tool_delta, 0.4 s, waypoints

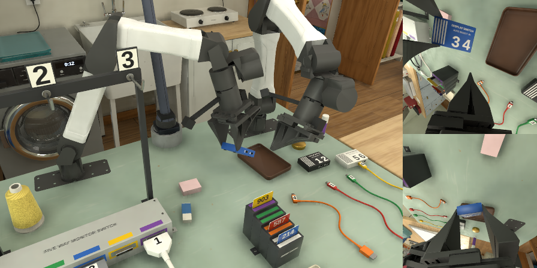R 77 488 695, 31 95 -8, -68 27 68, 50. L 191 492 695, -40 85 -35, 71 52 47, 0. Camera 607, 0 55 84, 100 -1 0

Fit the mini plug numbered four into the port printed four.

R505504500500500499490 L492509504494504505522
